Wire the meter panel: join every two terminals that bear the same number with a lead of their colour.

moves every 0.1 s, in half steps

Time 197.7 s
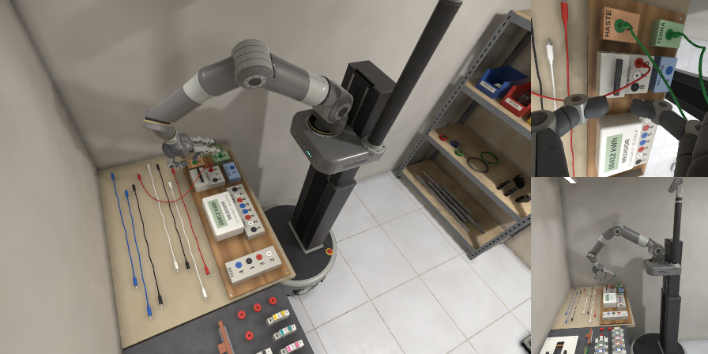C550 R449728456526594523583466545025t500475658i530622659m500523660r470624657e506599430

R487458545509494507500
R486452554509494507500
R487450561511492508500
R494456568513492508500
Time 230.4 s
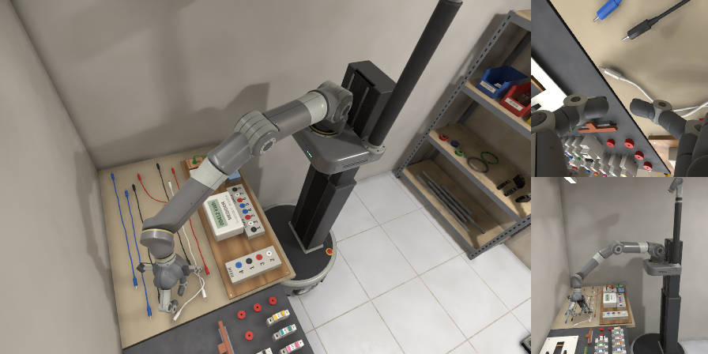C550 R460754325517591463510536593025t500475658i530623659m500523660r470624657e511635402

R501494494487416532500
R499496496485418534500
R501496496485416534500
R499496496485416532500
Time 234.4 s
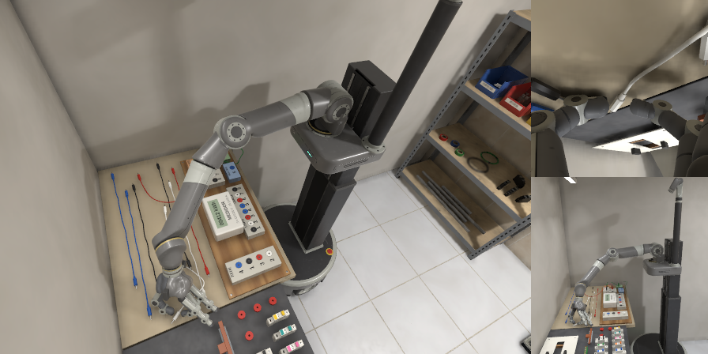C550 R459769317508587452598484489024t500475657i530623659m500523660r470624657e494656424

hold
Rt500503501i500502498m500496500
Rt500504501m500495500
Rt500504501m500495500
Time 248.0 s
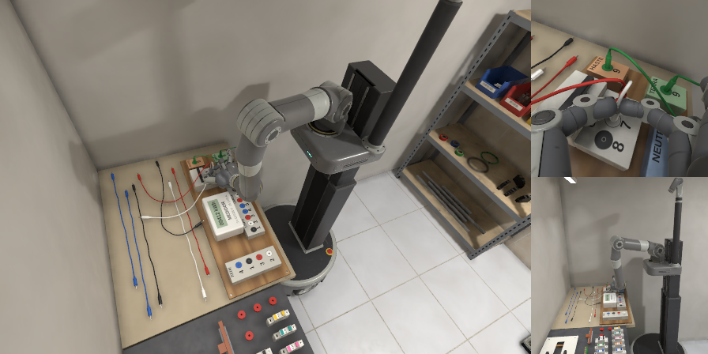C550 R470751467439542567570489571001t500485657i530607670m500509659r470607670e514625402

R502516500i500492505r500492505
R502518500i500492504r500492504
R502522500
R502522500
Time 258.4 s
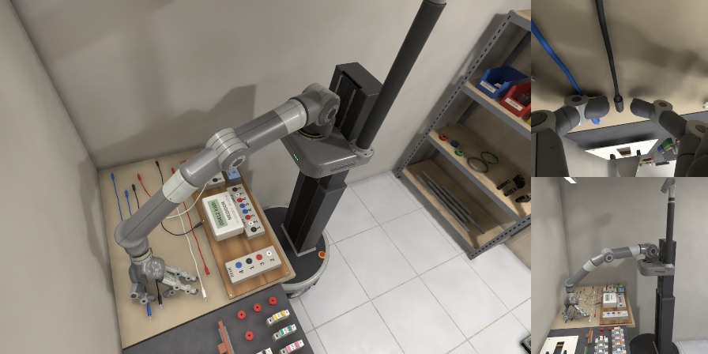C550 R441769330526587459595485528024t500476657i530625657m500523660r470624657e492652401

hold
Rm500496501
Rt500503500m500496500
Rt500503500m500495500
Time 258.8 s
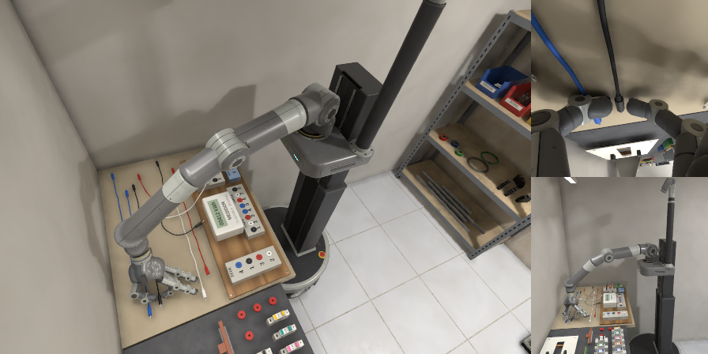C550 R441769330526587459595485528016t500479657i530625657m500519660r470624657e492652401

Rm500495500
Rt500503500m500495500
Rt500503501m500495500
Rt500503501m500495500
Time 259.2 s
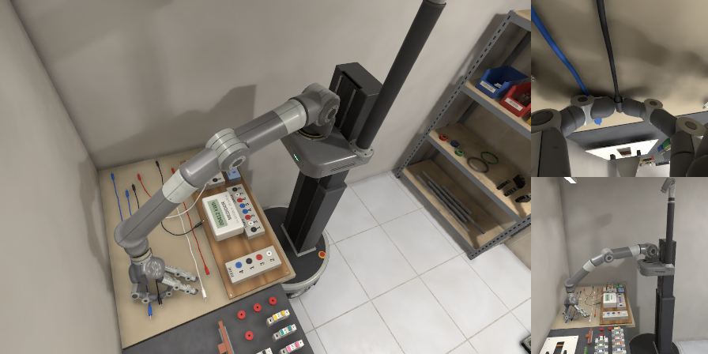C550 R441769330526587459595485528006t500483658i530625657m500512660r470624657e492652401

Rt500504500m500495500
Rt500501499m500497498
Rt500504497i500495504m500492495r500497502
Rt500508496i500493506m500487492r500493506
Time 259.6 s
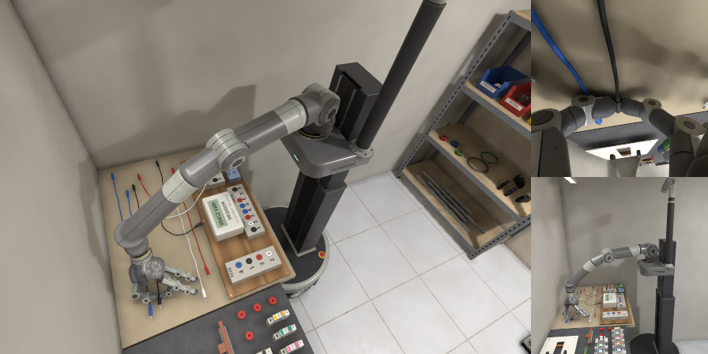C550 R441769330526587459595485528005t500483657i530622659m500511660r470621660e492652401

Rt500509496i500493506m500485492r500491507
Ri500492506r500493506
Ri500492506r500495504
Ri500492506m500485491r500497502
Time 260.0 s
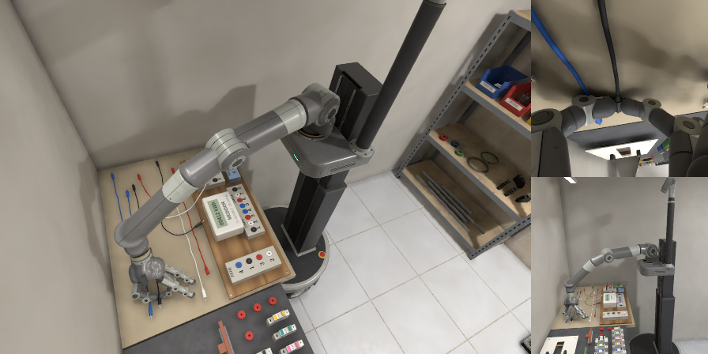C550 R441769330526587459595485528004t500484658i530613666m500511661r470611668e492652401

Ri500492505
Ri500492505r500498501
Ri500492505r500497502
R502502500i500492505r500497502
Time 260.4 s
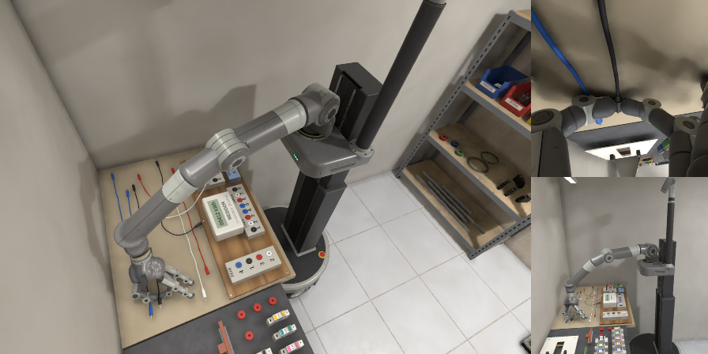C550 R441769330527587459595484528004t500484658i530608670m500511661r470608670e492653401

R502496500r500496502
R500490500r500498501
R500486498t500509495r500498501
R500482500t500508496m500487493r500497502
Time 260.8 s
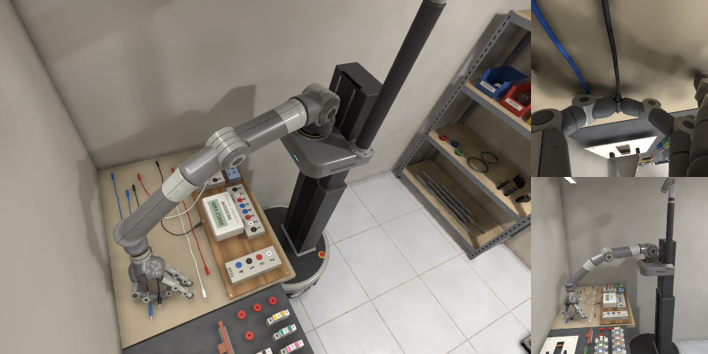C550 R442768330527587459595484528004t500484658i530601674m500511661r470604672e492650401

R500478500t500505497i500498501m500491495
R500482500t500505498m500492496r500498501
R500492500
Ri500498500
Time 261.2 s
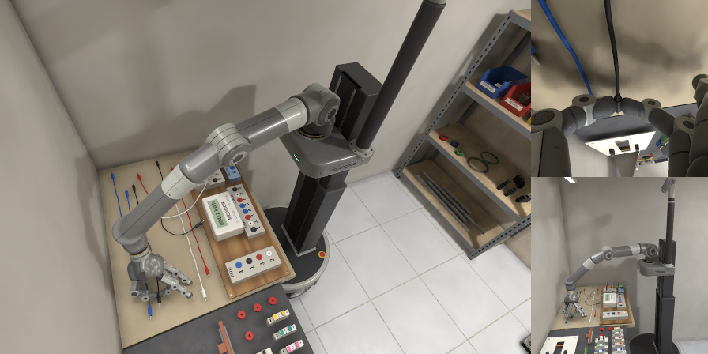C550 R442764330526587459595484528004t500484658i530600675m500511661r470601674e492647401

Rr500499500
Ri500498501
R497488504t500507496m500489493
R493470509t500509495m500486491r500498501
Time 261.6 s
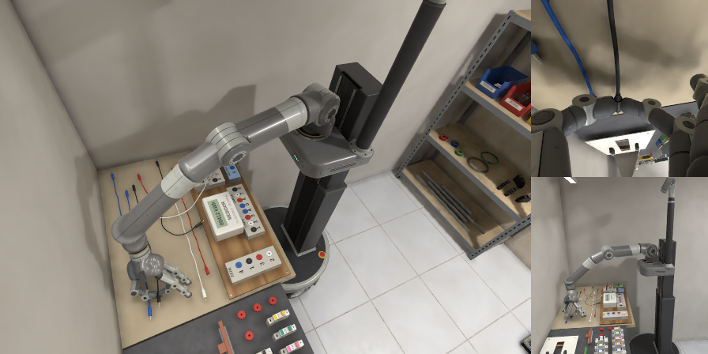C550 R441763330527587459595484528004t500484659i530598675m500511661r470600674e492646401

R484450516502500502500i500498500m500485491r500497501
R478434525505498509500i500499500
R476424529509492522500t500510494i500499500m500484490r500497501e521408497
R473422532515488533500i500499500r500498501e545400482
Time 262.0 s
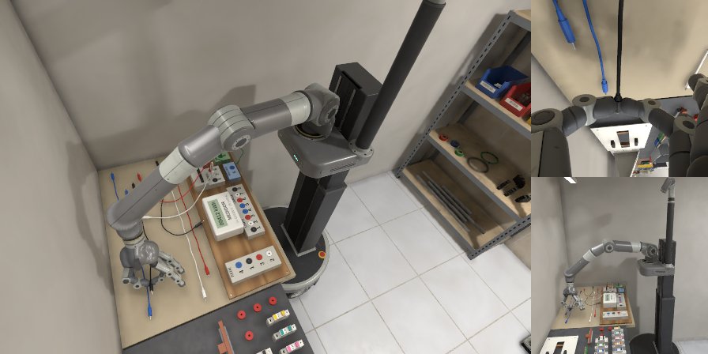C550 R436750335520591462595492530004t500484659i530596676m500511661r470597675e494631401

R473424534522484540500t500512493m500481488e566408467
R470428536526482544500t500513492m500478486
R468432538530482545500t500515491m500476484r500499500
R468434540534480545500t500516489m500474481
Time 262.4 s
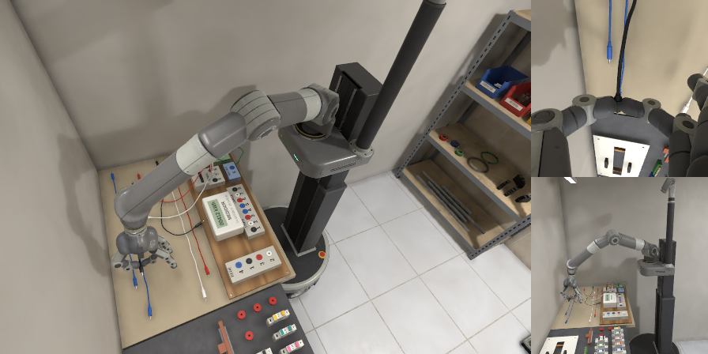C550 R428732345489598483588517545004t500484659i530595676m500511662r470595676e509613394

R468438540538480546500t500518488m500472479
R466442539540482546500
R464446541542482543500
R463450543546482541500e590540441
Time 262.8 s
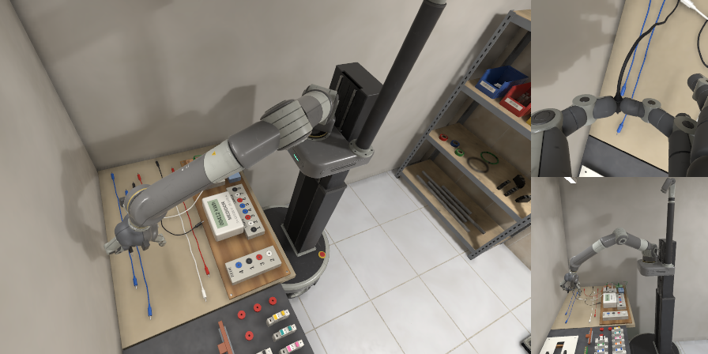C550 R421720354462593504574528561004t500484659i530595676m500511662r470594676e528610384

R461454547548482542500e593570435
R461456547549484540500e584590440
R460460551549488536500e570612448
R456464554550490534500
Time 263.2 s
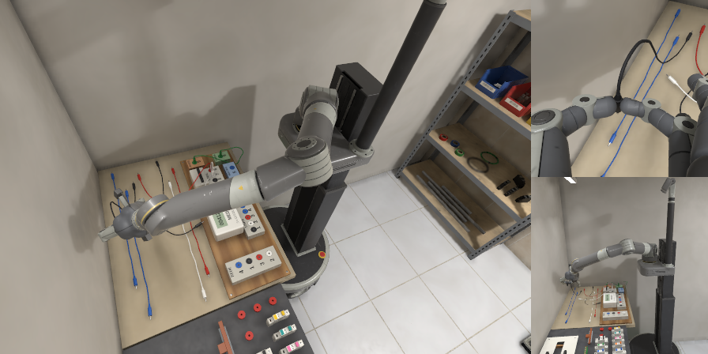C550 R410709367435569530557519580004t500484659i530595676m500511661r470594676e545627372

R456472554546490531500
R460480551541494524500e522610485
R467490544532496519500
R475496533522498513500
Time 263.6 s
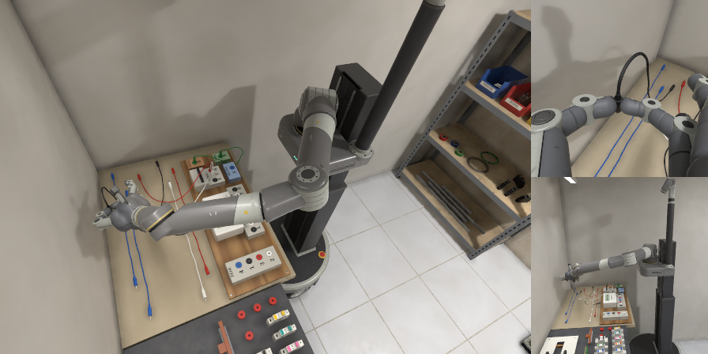C550 R402704378424548543551505586004t500484659i530595676m500511661r470594676e549648368

R485498522513498508500
Rt500517489i500499501m500473481r500499500e506538501
Rt500513491i500497502m500478485r500497502
Rt500510493i500495502m500483489r500495502
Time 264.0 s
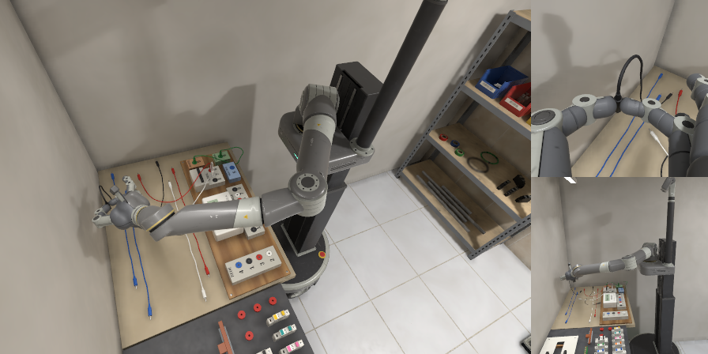C550 R400704380422545544550503586004t500484659i530593677m500511662r470593677e549654368

Rt500509494i500497501m500485491r500498501
Ri500501500r500501500
Ri500503499r500503499
hold
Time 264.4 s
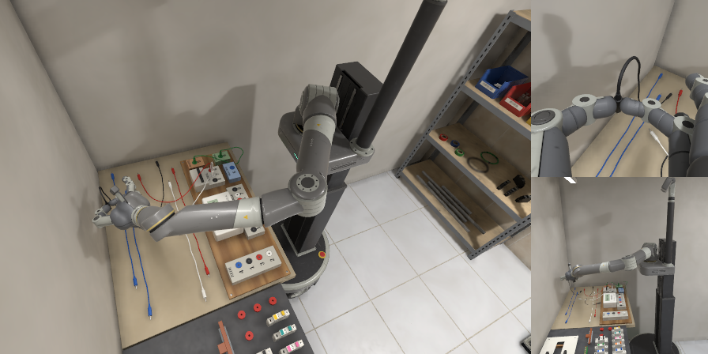C550 R400704380422545544551503586004t500484659i530593677m500511662r470593677e549655368

hold
R508488511496498499500
R519478523488496498500
R531480535478490497500
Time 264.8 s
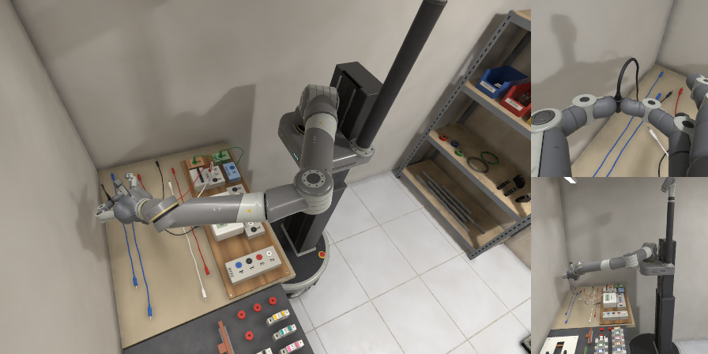C550 R403701383421548539548508587004t500484659i530593677m500511662r470593677e552650368

R538490542472486496500e536392501
R538496544474488498500t500510494i500501499m500484490r500501499e525400508
R533500537482494501500t500509494m500485491e517422511
R528502530485496504500e504430515
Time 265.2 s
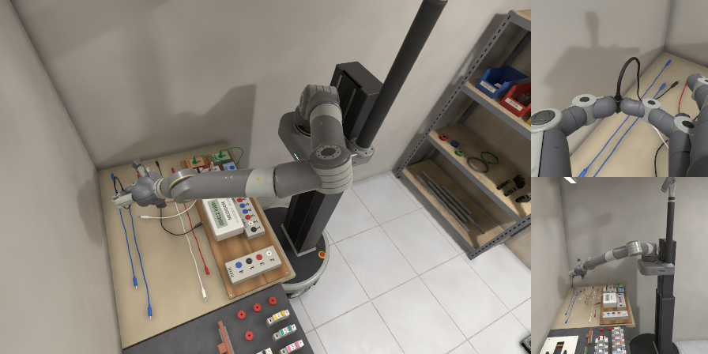C550 R410701391419553525542522588004t500484659i530594676m500511662r470594676e558629369

R526504528485496504500e493420521
R526504532487498504500e475402535
R531504539487500506500e460388549
R544508555484502510500e459392557
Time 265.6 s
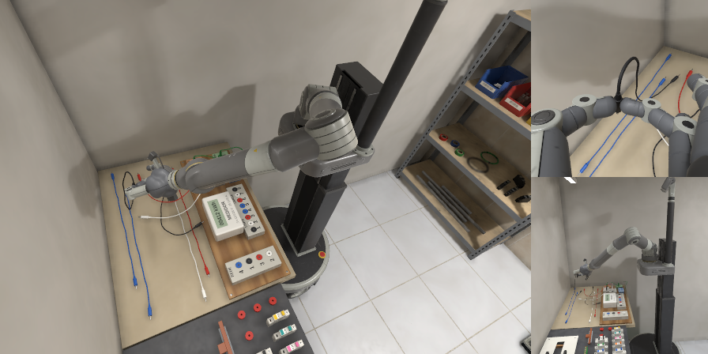C550 R418702399416552517539535585004t500484659i530594676m500511662r470594676e553607376

R558512561482504513500e471424546
R567518565485510516500e495472518
R569522569489518517500t500510494m500484490
R568526571496524514500t500512493m500481488
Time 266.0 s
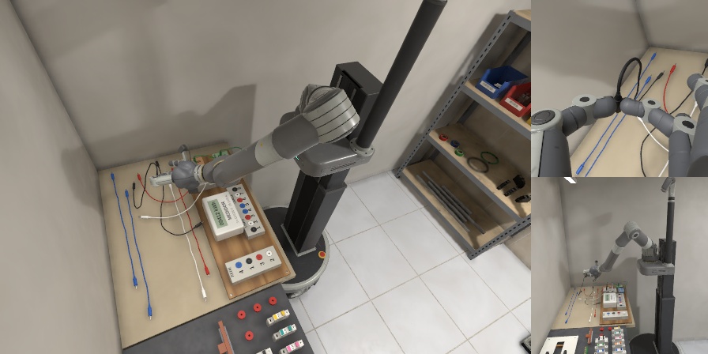C550 R433706415412543520542548577004t500484659i530594676m500511662r470594676e552599381

R568526573502530510500t500513491m500479485
R566528571507534507500t500515490m500476483e532542474
R567532569510536501500t500516489m500474481e510526487
R563536568513538494500t500518488m500472479e495516493
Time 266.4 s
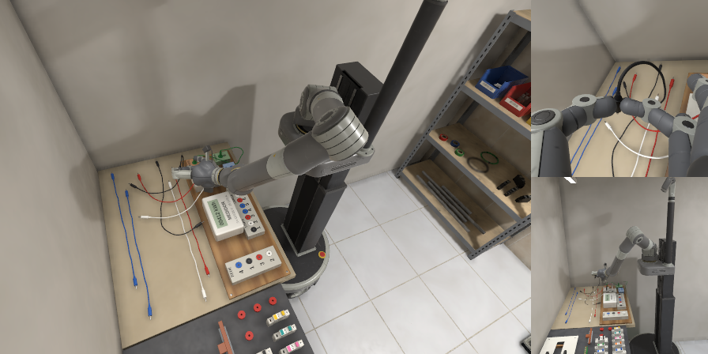C550 R448713431419538544558546567004t500484659i530594676m500511662r470594676e558606376

R559538565516538488500e472506500
R558542561515536484500e448496508
R556546561513536480500t500518487e429494516
R552550560514536474500
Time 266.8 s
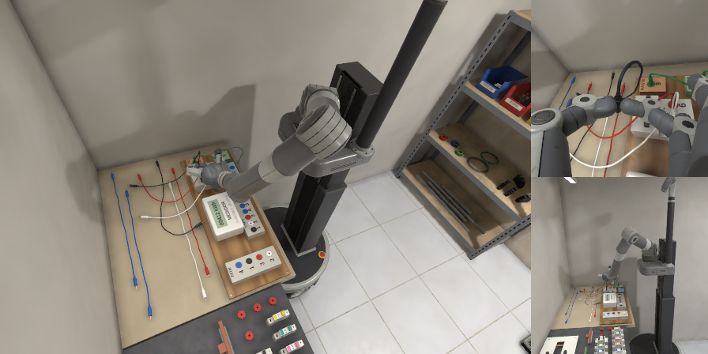C550 R460720444436540565576533555004t500484659i530594676m500511662r470594676e549607377

R548556556513534470500
R545566549509530467500
R540572544507526467500
R527574534504520474500
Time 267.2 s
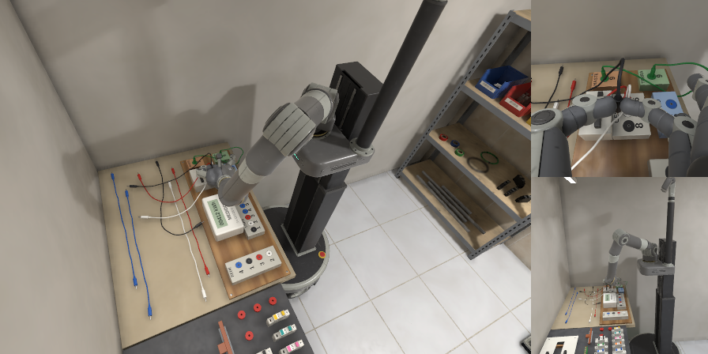C550 R471734455462545581592509538004t500484659i530594676m500511662r470594676e530611381

R517574525500512486500
R510560514499506494500
R507544505
R502524500t500517488i500500501m500473480
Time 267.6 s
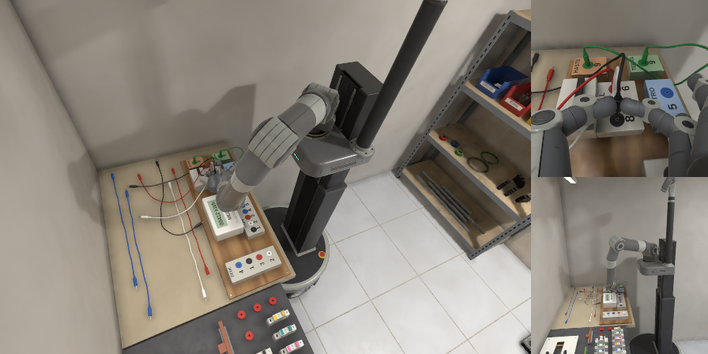C550 R474748459470547583594503533004t500484659i530594676m500511662r470594676e522622381

R500508500t500514491i500497502m500478485r500497502
Rt500511493m500483489
Rt500509494i500498501m500485491r500498501
Ri500507497r500507497
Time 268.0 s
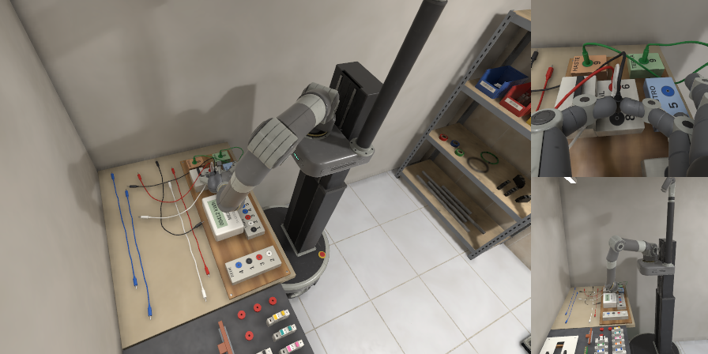C550 R475749459470547583594503533004t500484659i530592677m500511662r470592677e522623381

Ri500516491r500516491
Ri500516491r500516491
Ri500516490r500516490
Ri500515489r500515489
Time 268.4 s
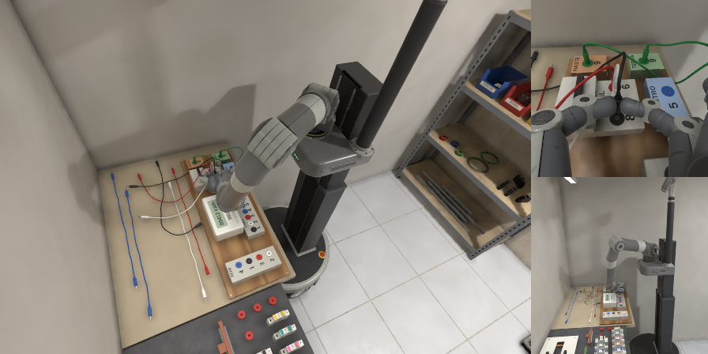C550 R474749459470547583594503533004t500484659i530610668m500511662r470609668e522623381

Ri500514490r500513491
Ri500510492r500509493
Ri500507494r500506495
Rr500504496
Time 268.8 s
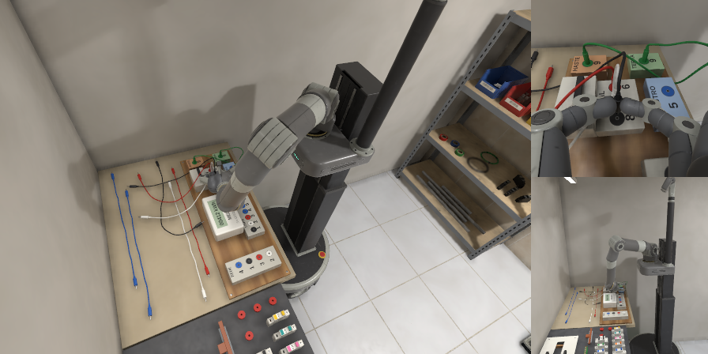C550 R474749459470547583594503533004t500484659i530622659m500511662r470624657e522623381

hold
hold
R501506494504498499500
R501510490510496499500
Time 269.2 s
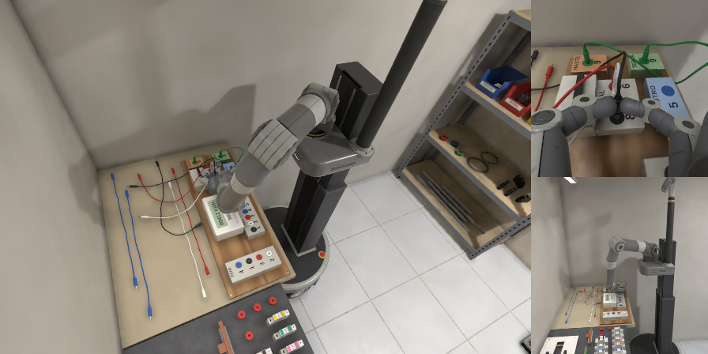C550 R475750458469546584594502534004t500484659i530623659m500511662r470626655e522624381

R501510492508498499500
R500508498
R497506504
R497506504
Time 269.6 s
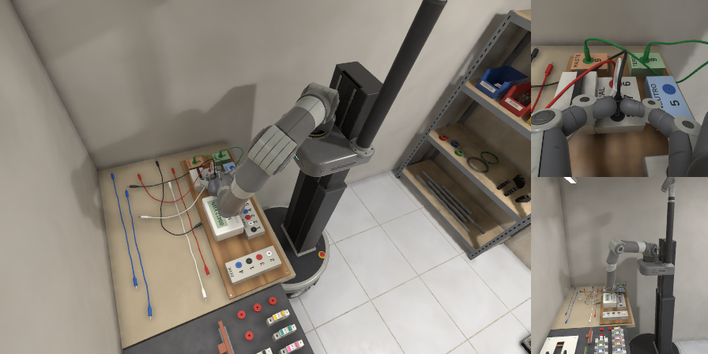C550 R475751458469544585594500534004t500484659i530623658m500511662r470626655e522628380

R500504500
R500504500
R500504502
R499504504
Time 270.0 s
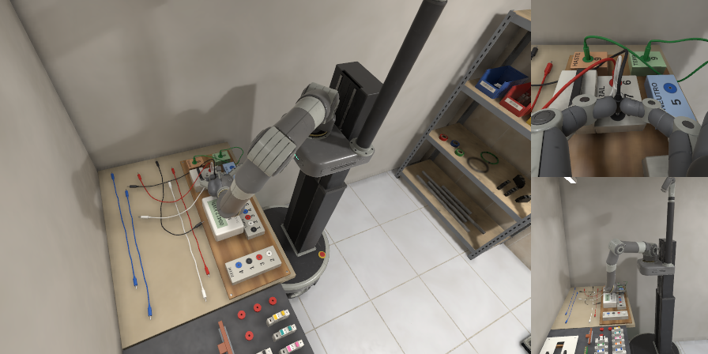C550 R474752458469544585594501534004t500484659i530623658m500511662r470626655e522629380

hold
R500502500
R500502500
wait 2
R500502500
hold
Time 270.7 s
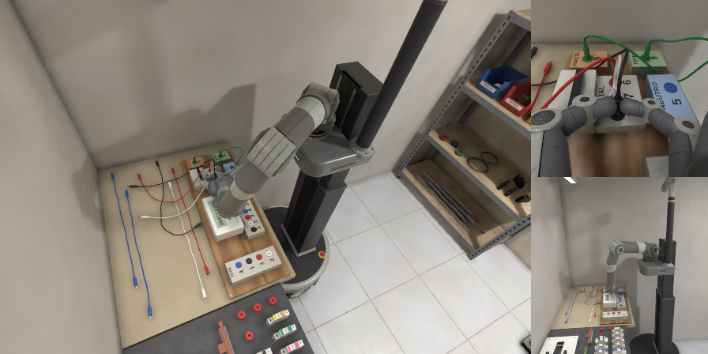C550 R474753458469544585594501534004t500484659i530623658m500511662r470626655e522629379

R500502500
R500504498
hold
R500504500
R500504500
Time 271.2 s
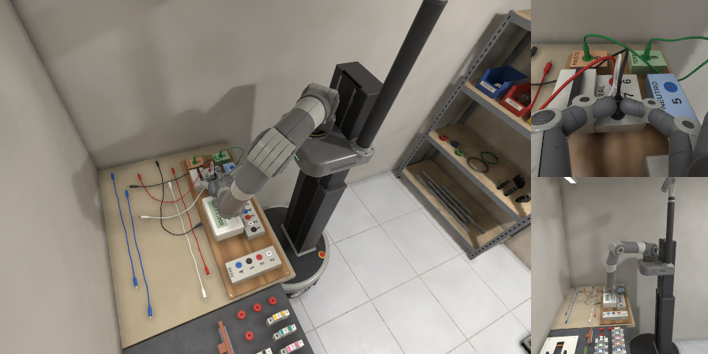C550 R475753458469543585594501534004t500484659i530623658m500511662r470626655e522630379

R500506500
hold
R500504500
R500504500
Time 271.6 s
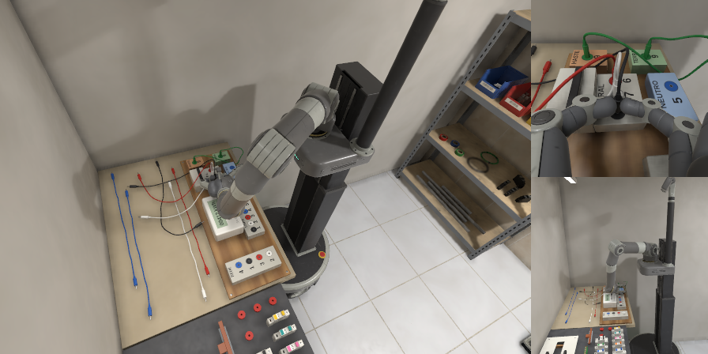C550 R475754458469543585594501534004t500484659i530623658m500511662r470626655e522630379

R500506500
hold
hold
hold
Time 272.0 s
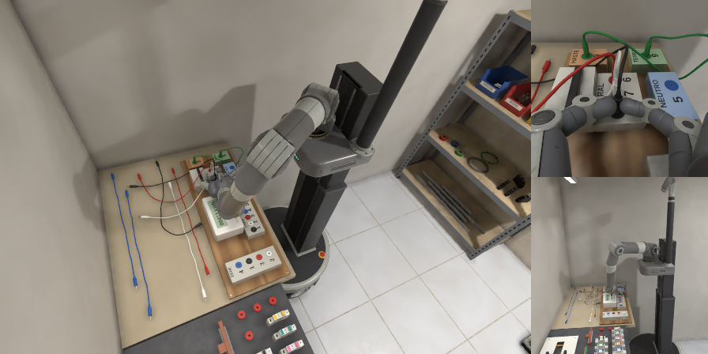C550 R475754458469543585594501534004t500484659i530623658m500511662r470626655e521631379

hold
Rt500495499i500503497m500509498r500499502
R498500500t500493500m500511498
Rt500492499m500512498
